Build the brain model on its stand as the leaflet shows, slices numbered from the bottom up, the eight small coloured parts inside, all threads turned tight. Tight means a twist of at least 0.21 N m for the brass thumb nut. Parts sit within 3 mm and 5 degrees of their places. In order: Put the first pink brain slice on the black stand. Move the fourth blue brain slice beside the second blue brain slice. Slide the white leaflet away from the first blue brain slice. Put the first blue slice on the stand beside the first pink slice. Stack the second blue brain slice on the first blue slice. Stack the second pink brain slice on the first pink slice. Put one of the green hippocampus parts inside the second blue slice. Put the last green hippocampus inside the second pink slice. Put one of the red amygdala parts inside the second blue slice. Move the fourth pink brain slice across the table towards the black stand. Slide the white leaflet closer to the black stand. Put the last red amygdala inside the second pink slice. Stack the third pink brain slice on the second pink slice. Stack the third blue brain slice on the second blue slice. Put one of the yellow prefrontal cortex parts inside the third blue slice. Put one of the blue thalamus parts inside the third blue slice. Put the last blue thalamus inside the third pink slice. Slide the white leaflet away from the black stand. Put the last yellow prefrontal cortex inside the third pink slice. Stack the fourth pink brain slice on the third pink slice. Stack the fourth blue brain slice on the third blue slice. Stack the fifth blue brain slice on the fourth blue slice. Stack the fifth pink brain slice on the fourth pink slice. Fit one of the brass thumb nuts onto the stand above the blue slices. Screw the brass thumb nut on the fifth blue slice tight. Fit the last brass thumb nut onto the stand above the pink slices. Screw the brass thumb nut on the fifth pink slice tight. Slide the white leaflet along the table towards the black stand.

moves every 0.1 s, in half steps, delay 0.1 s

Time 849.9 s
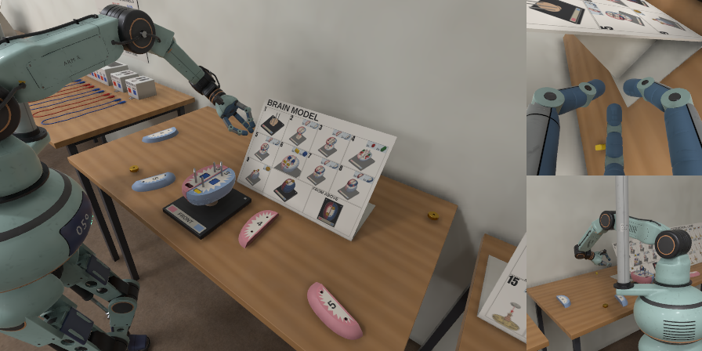C535 R496616482570551450448584512022t500481646i517510647m483510646e420533451

R547520547512446538500m500500501
R545522546513444533500
R545524546514442526500
R545528546515440522500
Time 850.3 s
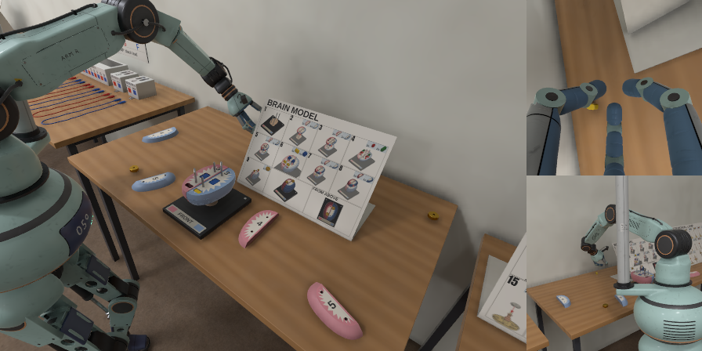C535 R505621493565573480425566493021t500482646i517509647m484510647e425526445

R544532544516440515500
R545534543518442510500
R540536539516450506500
R534538533514460502500t500499500
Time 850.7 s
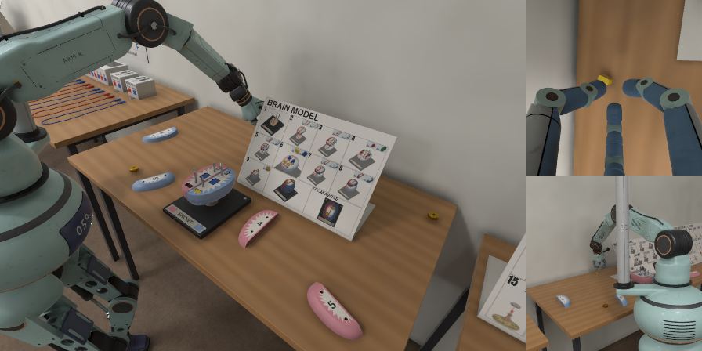C535 R514628504556581516426558467021t500482646i517509647m484510647e433528439

R524538524511474499500
R516536515507486498500
R507524507
R501510501503498500500
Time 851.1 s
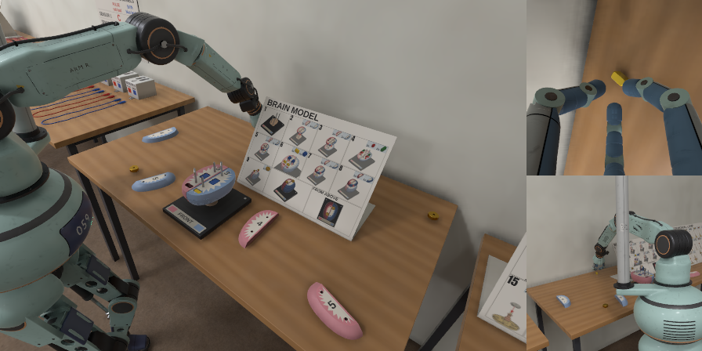C535 R520636510551580533434561456022t500481646i517509647m484510647e438537437

R500500500
hold
hold
R512510508
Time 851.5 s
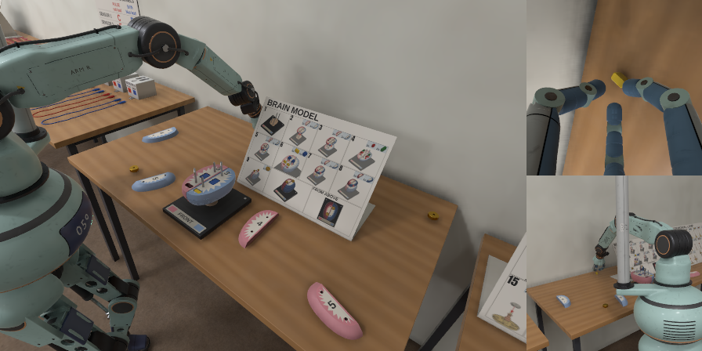C535 R520637511551579534434561456022t500481646i517509647m484510647e439539437

R522520517499502501500
R527528518
R524530519500502500500
R515530511
